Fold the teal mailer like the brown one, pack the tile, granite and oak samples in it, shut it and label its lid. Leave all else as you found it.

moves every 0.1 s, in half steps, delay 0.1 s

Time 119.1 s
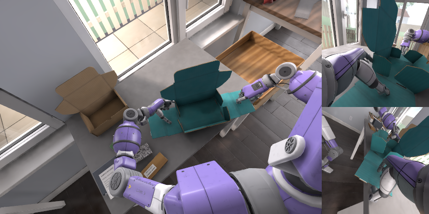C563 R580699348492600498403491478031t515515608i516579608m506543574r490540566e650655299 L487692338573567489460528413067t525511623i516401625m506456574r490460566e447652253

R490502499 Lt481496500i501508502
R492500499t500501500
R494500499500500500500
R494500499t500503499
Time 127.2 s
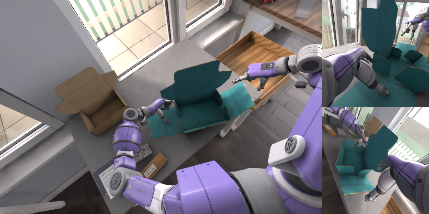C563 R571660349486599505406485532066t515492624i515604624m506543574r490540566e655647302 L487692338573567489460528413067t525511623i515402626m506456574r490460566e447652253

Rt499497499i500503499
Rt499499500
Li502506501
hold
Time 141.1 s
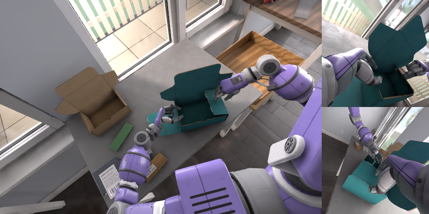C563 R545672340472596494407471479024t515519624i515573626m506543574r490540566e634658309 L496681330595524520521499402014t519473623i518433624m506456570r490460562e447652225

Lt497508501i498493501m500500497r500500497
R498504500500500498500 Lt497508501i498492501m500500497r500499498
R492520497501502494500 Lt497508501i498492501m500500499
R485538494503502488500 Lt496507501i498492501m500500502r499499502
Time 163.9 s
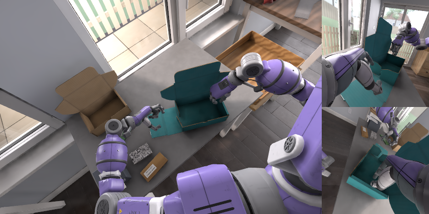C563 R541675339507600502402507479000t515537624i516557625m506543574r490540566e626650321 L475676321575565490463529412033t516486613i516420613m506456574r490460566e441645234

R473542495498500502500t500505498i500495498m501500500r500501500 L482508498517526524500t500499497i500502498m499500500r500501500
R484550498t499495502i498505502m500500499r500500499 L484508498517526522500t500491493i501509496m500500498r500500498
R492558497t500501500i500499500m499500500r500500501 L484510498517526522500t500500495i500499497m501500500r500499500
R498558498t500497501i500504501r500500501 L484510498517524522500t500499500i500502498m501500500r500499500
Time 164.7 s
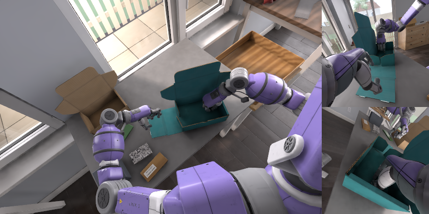C563 R536694338505600501402505479000t515537624i517557625m506543575r490541566e622658316 L467681320546588487426529440029t516484608i516423608m506457574r490460566e441645243

R502518500 L486512498517524524500
Ri499503502 L490516497517524522500
Ri499504502 L492518499517526522500
L494522499517526522500
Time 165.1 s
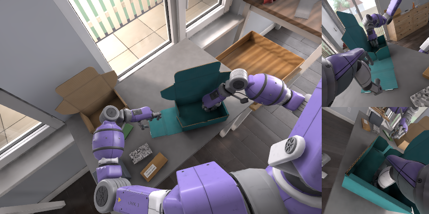C563 R535694338504600501402504479000t515536625i517553625m506543575r490541566e621658316 L463685319526596493411521460031t516485608i516421608m506457574r490459566e440643245

Ri499506502 L494524499517524522500
Ri499507502 L494528497516522520500
Ri499508502 L496538496512518517500
L496542498507514511500
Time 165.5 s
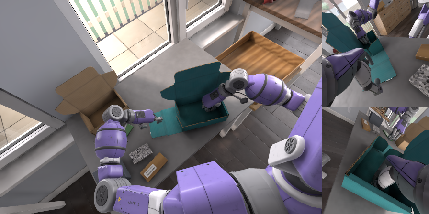C563 R535694338504600501402504479000t515536625i517553625m506543575r490541566e621658316 L461691318511599500403511476031t516485608i516421608m506457574r490459566e440643244

Ri498509502 L498528500505506505500
Ri498510502 L498510502
Rt501501500
Ri498510503
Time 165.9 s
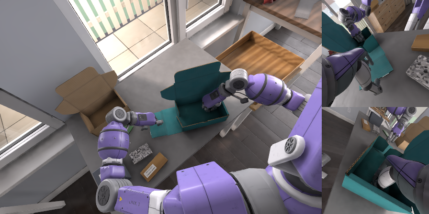C563 R535694338504600501402504479000t515537624i516554625m506543575r490541566e621658316 L461695318509600502403509479031t516485608i516421608m506457574r490459566e441644244

Ri498510503
Ri498511503
hold
Ri498512503 L498500504
Rt500499500i498513503
hold
Ri497514503
Ri497515503
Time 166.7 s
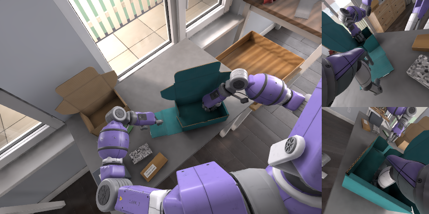C563 R535694338504600501402504479000t515537624i516554625m506543575r490541566e622658316 L461695319509600502403509479031t516485608i516421608m506457574r490459566e441644245

L502508500
Ri497515503 L506518499
Ri497516504 L508522499498500500500
L504520502
Ri497517503 L506514503
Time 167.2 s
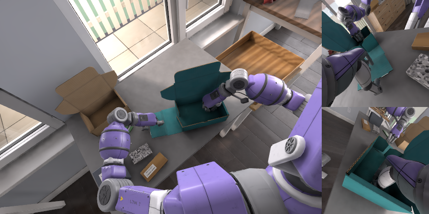C563 R535694338504600501402504479000t515536624i516555625m506543575r490541566e622658316 L462697318509600502403509479031t516485608i516421608m506457574r490459566e442645244

Ri497518502 L513506505
L515502504
Ri497519501 L512502503
Ri497521501 L510502503
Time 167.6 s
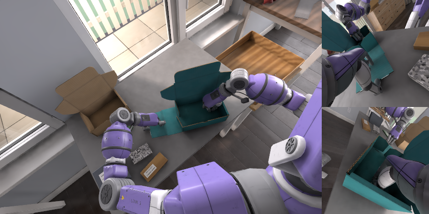C563 R535694338504600501402504479000t515536624i516553626m506543575r490541566e622658316 L464698319508600502403508479032t516486608i516421608m506457574r490459566e442646245

Ri497522500 L508502503
L506500503t500498499
Ri498518499 Lt500497499
hold
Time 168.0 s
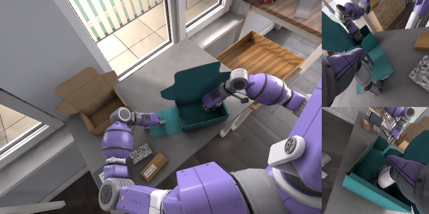C563 R535694338505600501402505479000t516537624i516557624m506543575r490541566e622658316 L464698319508600502403508479034t516488609i516421608m506457574r490459566e442646245

Rt500510497i501495499m500500498r500500499 Lt499496498
Rt502523490i504478493m500500497r500500497
Rt504536481i507465484m500500497 L506498501t499495498
Rt504529483i505470485m500500497r500500497 L502490500
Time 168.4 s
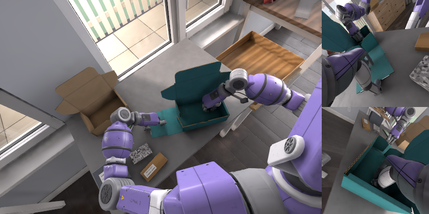C563 R535695338505600501402505479000t516546621i518555622m506544572r490541564e621658316 L465698319508600501403509479031t516485608i516421608m506457574r490459566e442646245

Rm500500497r500500497 L502482500
Rt504527485i505474486m500500497 L504478502
Rt504524487i504477488m500500497r500500497 L506474503
Rt503520490i503481491m500500497 L510470503
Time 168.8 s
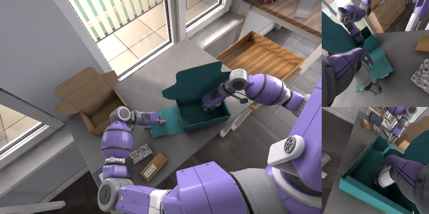C563 R535695338505600501402505479000t515545622i517553622m506544569r490541561e621658315 L465695319508600502403509479030t515484607i516421608m506457574r490459566e441645245

Rt503517492i503484493m500500497r500501497 L515468504t500499499
Rt503514493i502487494m500500497 L521466506
Rt502513495i502489496m500500497r500501498 L525468507
Rt502512495i502490496m500501498r500501499 L527470507t500499500
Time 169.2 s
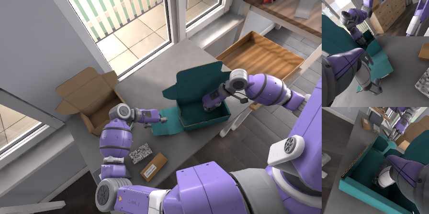C563 R535695338505600501402505479000t515544622i517553622m507544565r490542557e622658315 L468689319508600502403508479031t516485607i516421608m506457574r490459566e441644245

Rr500501499 L529474509
Rt502512495i501491496m500501499 L531478508
L505486507501500494500
L468496504503500488500t499499500
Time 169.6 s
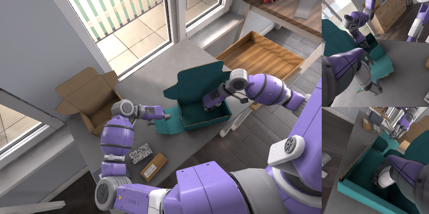C563 R535695338505600501402505479000t515544622i517553623m507545563r490543556e622658316 L473683321508600502403508479031t516485608i516421608m506457574r490459566e440643246

Ri502490496 L439516497503500488500t500501500
Rt502513495i502489496 L437538491
L451554492
L469560496e504510502
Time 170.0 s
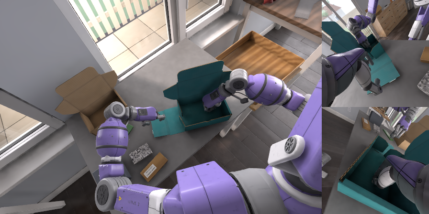C563 R535695338505600501402505479000t515543622i517553623m507545563r490543556e622658316 L463687320515599503403516479031t516485608i516421608m506457574r490459566e441644245

Rt502513495i501490496 L488552499
Rt502512495i501491496 L500536502
Rt502511496i501492497 L523518505
Rt502510496i501493497 L546504511
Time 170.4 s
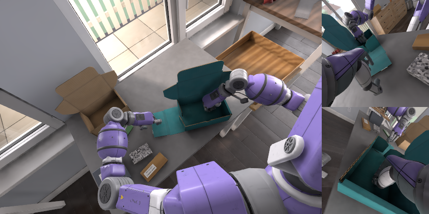C563 R535695338505600501402505479000t515543622i517552623m507545563r490543556e621658316 L461696319515599503403516479031t516485608i516421608m506457574r490459566e442646246

L548486512
L535468508
Rt502511496i501492497 L523458507
Rt502513495i502490496 L527458507t499497499
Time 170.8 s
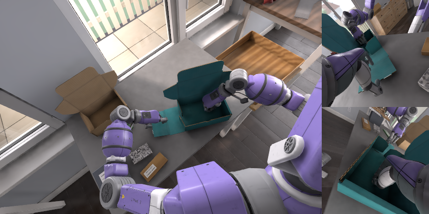C563 R535695338505600501402505479000t515543622i517553623m507545563r490543556e621658316 L468692321514599503403515479034t516488609i516421608m506456574r490459566e442646246

L533454508t499496499
L541446509t498495499
Rt502512495i501491496 L554438512
L564432515t499496499
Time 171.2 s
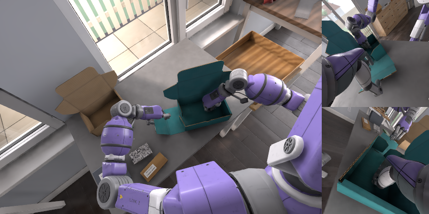C563 R535695338505600501402505479000t515543622i517553623m507545563r490543556e621658316 L473683322514599503403514479033t516487608i516421608m506456574r490459566e441644247

L568436516t501500500
Rt502513495i502490496 L572446516t501501500
L574462515
Ri502489496 L570474516t500501500
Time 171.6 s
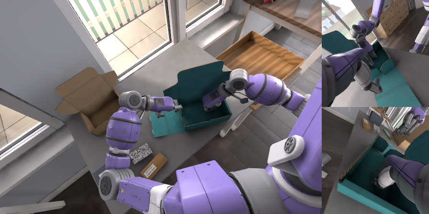C563 R535695338505600501402505479000t515543622i517553623m507545563r490543556e621658316 L489669326514599503403515479030t516484608i516421608m506456574r490459566e443645255

L564486515
Ri501490496 L558494513e515508528
Rt502512495i501491496 L513500505
Rt502510496i501493497 L451506492
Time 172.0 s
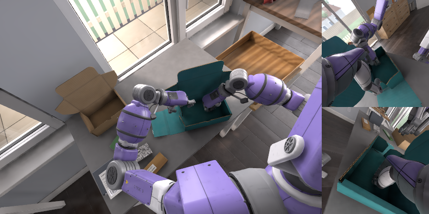C563 R535695338505600501402505479000t515543622i517552623m507545563r490543556e621658316 L502667328515599503403515479031t516485608i516421608m506456574r490459566e445646260

L409512483
L401514481
Rt502511496i501492497 L411508482
L422498485
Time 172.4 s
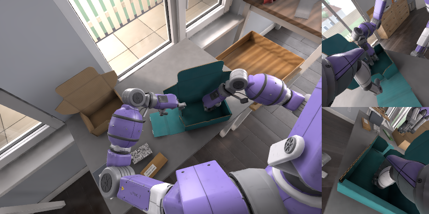C563 R535695338505600501402505479000t515543622i517553623m507545563r490543556e621658316 L485669325515599503403516479031t516485608i516421608m506456574r490459566e441642251

Rt502512496 L438472489
L451446492
Rt502511496 L471450495
Rt502510496 L488474499
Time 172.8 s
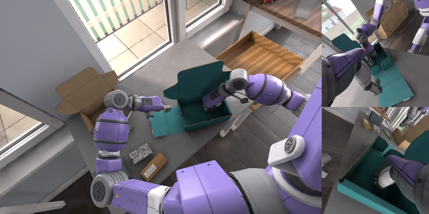C563 R535695338505600501402505479000t515543622i517553623m507545563r490543556e621658316 L473661322515599504403515479031t516485608i516421608m506456574r490459566e438637249

Rt502509496i501493497
Ri501494498
Ri501493498
Rt502511496i501492497
Rt502512495i502491496 L500512504
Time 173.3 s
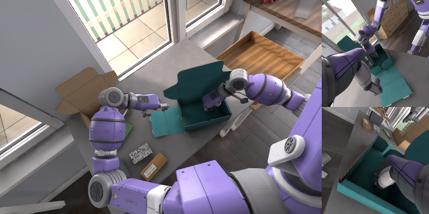C563 R535695338505600501402505479000t515543622i517552623m507545563r490543556e621658316 L472660322515599503403515479031t516485608i516421608m506456574r490459566e438636250

Rt502512496i501492497 L504542516
Rt502511496 L509574525
L512590531
Ri501493497 L510592531
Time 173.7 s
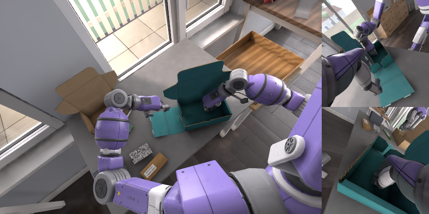C563 R535695338505600501402505479000t515543622i517552623m507545563r490543556e621658316 L473670325515599503403515479031t516485608i516421608m506456574r490459566e440640251

Rt502510496 L510592531500498500500
Rt502509497i501494498 L520584530
L545560525e522526518
Rt502510496i501493497 L569536520
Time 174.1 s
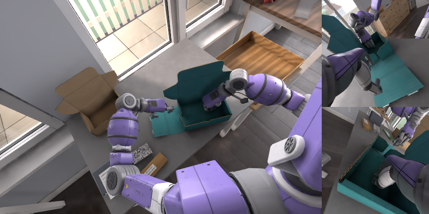C563 R535695338505600501402505479000t515543622i517552623m507545563r490543556e621658316 L477687331516599503404516478031t516485608i516421608m506456574r490459566e445648255

L579516519
Rt502509497i501494498 L558504513
Rt502510496i501492497 L498500500
Rt502512495i502491496 L442500485
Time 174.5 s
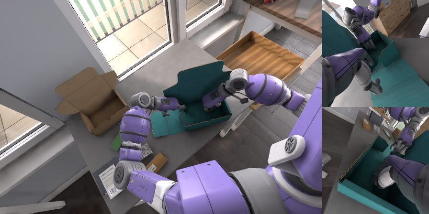C563 R535695338505600501402505479000t515543622i517553623m507545563r490543556e621658316 L490691334515599503404515479031t516485608i516421608m506456574r490459566e449652259

Ri502491497 L418500473
L437502457
Ri501491496 L474500431
Rt501512496 L511500420
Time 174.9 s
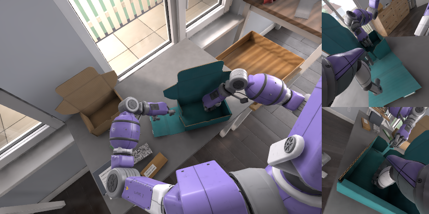C563 R535695338505600501402505479000t515543622i518552623m507545563r490543556e621658316 L477691327515599503404516478031t516485608i516421608m506456574r490459566e445649253

Rt502511496i501492497 L542500447
Rt502511496 L555502489
L560502515
Rt502510496i501493497 L557500519
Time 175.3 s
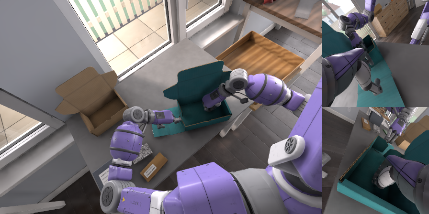C563 R535695338505600501402505479000t515543622i517553623m507545563r490543556e621658316 L487691319515599503404515478031t516485608i516421608m506456574r490459566e444649244

L548500518
Rt501509497 L528498515e506506517
Rt502510496 L479492507e490488503
Ri501492497 L427486499
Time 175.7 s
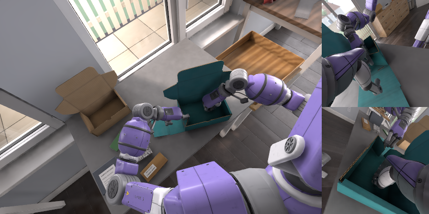C563 R535695338505600501402505479000t515543622i517553623m507545563r490543556e621658316 L493690322515599503404515478031t516485608i516421608m506456574r490459566e445651248

Rt502511496 L402484491500500502500
Ri501491497 L406488491499500506500
L418500492497500508500
Ri501492497 L431516494497500508500
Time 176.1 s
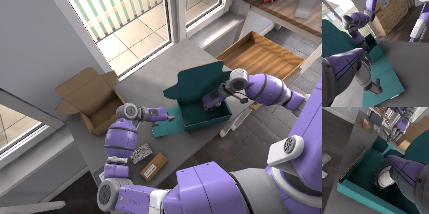C563 R535695338505600501402505479000t515543622i517552623m507545563r490543556e621658316 L473688320512599502403512478031t516485608i516421608m506456574r490459566e441644244

Rt502510496i501493497 L449538496499500506500
Rt502509497i501494498 L470546498
Rt502508497i501495498 L488532499
L496512500500500502500
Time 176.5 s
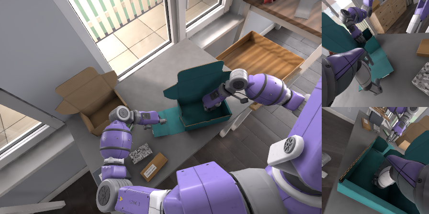C563 R535695338505600501402505479000t515543622i517552623m507545563r490543556e621658316 L465694319510600502403510478031t516485608i516421608m506456574r490459566e441645244

hold
Rt502509497i501494498
R502516500t502510496i501492497 L500504500
R502522500 L500512500
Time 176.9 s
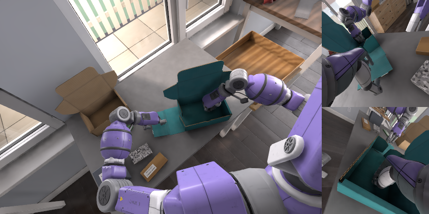C563 R535695338505600501402505479000t515543622i517553623m507545563r490543556e621658316 L465695319509600502403509478031t516485608i516421608m506456574r490459566e441645244

R502526500 L500520500498500502500
L502520502
Rt502512496i501492497 L504516504
Rt502512495i501491496 L509510505
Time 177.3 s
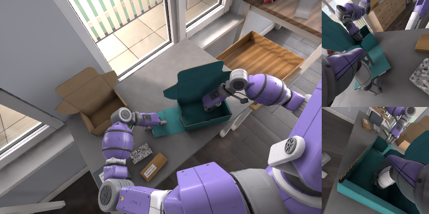C563 R535695338505600501402505479000t515543622i517552623m507545563r490543556e621658316 L466698319508600502403508478031t516485608i516421608m506456574r490459566e442646244

L513504505
L515502506
Rt502514495i502490496 L513502505
Rt502516494i502488495 L511500505500502498500
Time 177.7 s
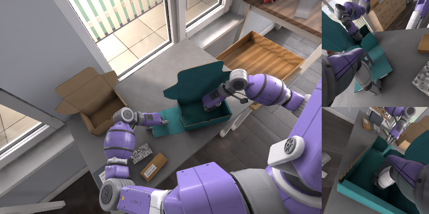C563 R535695338505600501402505479000t515542622i517552622m507545563r490543556e621658316 L467699319507600502403507478033t516487608i516421608m506456574r490459566e442647245

L508500503
Lt499497500
Rt502515494i502489495
Rt503514495i502490496 Lt499496499
Rt502513495
Ri501491496 L506500503t499495498
R504526500 L508494503
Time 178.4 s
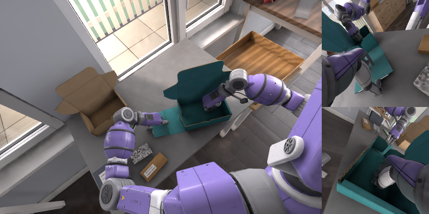C563 R535695338505600501402505479000t515542622i517552623m507545563r490543556e621658316 L468698319508600501403508479033t516487609i516421608m506456574r490459566e442647245

Rt502512496i501492497 L511486505t499495498
L511480505t499495498
L513478505t499494498
L515476504
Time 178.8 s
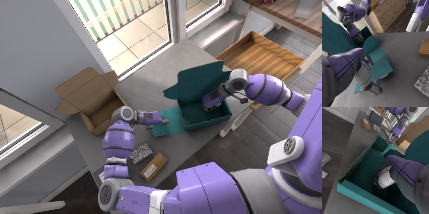C563 R535695338505600501402505479000t515543622i517552623m507545563r490543556e621658316 L468694319508600502403508479032t516486608i516421608m506456574r490459566e441646245

Rt502511496 L519472506
Ri501493497 L523470507
Rt502510496 L527472509
L529474509
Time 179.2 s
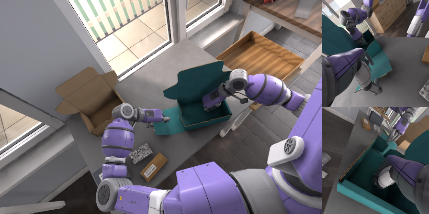C563 R535695338505600501402505479000t515543622i517552623m507545563r490543556e621658316 L470689320508600502403508479030t516484607i516421608m506456574r490459566e441644245

Rt502511496 L531476508t498497500
Rt502513495i502490496 L533478508
Rt502515494i502489495 L521482510500500496500t499499501
L485490506503500490500
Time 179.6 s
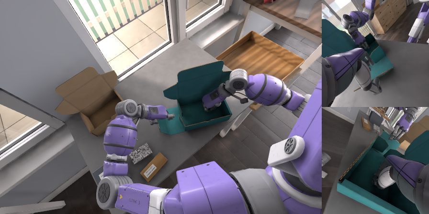C563 R535695338505600501402505479000t515543622i517552622m507545563r490543556e621658316 L476683321508600502403508479029t515483607i516421608m506456574r490459566e441644247

L450502502502500486500e495490491
Rt502516494i502488495 L437524495t500500501
L443544493t501501500
Rt502515494 L459560493500500500500t501502500
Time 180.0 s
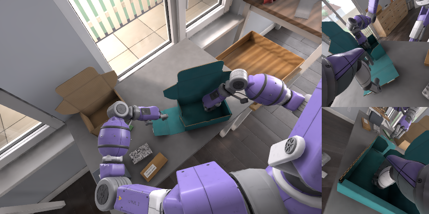C563 R535695338505600501402505479000t515543622i517552622m507545563r490543556e621658316 L468685320515599503403515479029t514483608i516421608m506456574r490459566e440643246

Rt502514494i502489495 L475558497t501502500
Rt502513495i502490496 L494548501
L511530505
L535512510
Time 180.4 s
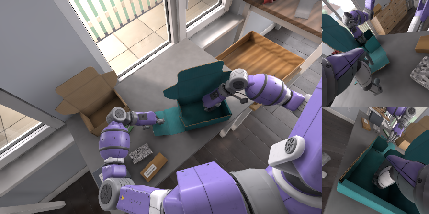C563 R535695338505600501402505479000t515543622i517552623m507545563r490543556e621658316 L464696320515599503404516479031t516485608i516421608m506456574r490459566e442646245

Rt502512495i501491496 L550494512
L540476511
L525464509
Rt502514495i502489496 L519458508
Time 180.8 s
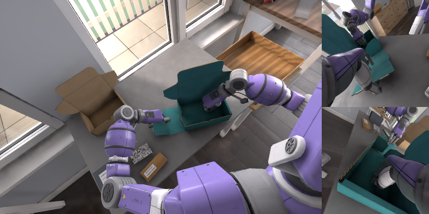C563 R535695338505600501402505479000t515543622i517552622m507545563r490543556e621658316 L472692321515599503403515479031t516485608i516421608m506456574r490459566e443647246

Rt502516494i502488495 L523456507
L529450509
Rt502515494i502489495 L537442510
Rt502513495i502490496 L552434514t500500499
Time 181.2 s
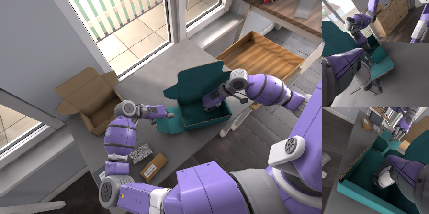C563 R535695338505600501402505479000t515543622i517552623m507545563r490543556e621658316 L477683322515599503403515479031t516485608i516421608m506456574r490459566e442646247

Ri502491496 L564434517
Rt502512496 L573442518e504496538
Ri501492497 L573454518
L571468518
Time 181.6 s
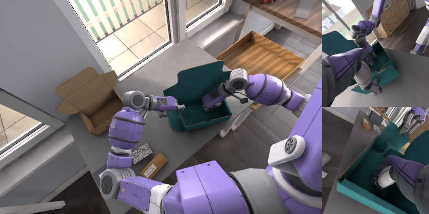C563 R535695338505600501402505479000t515543622i518553623m507545563r490543556e621658316 L491670325514599503403515479032t516486608i516421608m506456574r490459566e442645253

Ri501491497 L566482516
Rt502511496 L564490517
Rt502510496i501492497 L544498511
Ri501494497 L484504500
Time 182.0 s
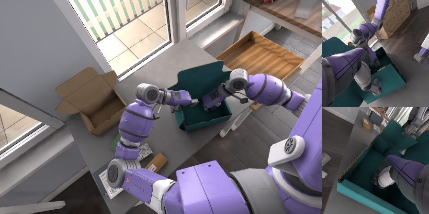C563 R535695338505600501402505479000t515543622i517552623m507545563r490543556e621658316 L505666328515599503403515479032t516485607i516421608m506456574r490459566e447647262

Rt501509497 L426510489
L399514482t500500501
Rt501512495i501490496 L403514481
Rt502514494i502488495 L418504486
